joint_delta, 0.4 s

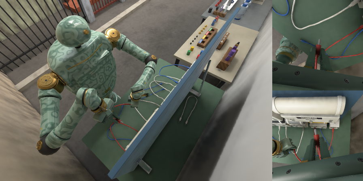R joints 82 41 -54 126 123 -134 109, 440 -151 1219, 45 13 -88, 27 -96 -1, 13. L joints 67 21 -74 103 116 -116 154, 378 29 1001, -16 -14 -98, 61 -79 1, 12. Torso joints 415. Base. Camera 679 -224 1859, -36 36 -86, 77 63 -6

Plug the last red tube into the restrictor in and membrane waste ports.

R309630567565361569445487 L582484456573484395473488 B500500500
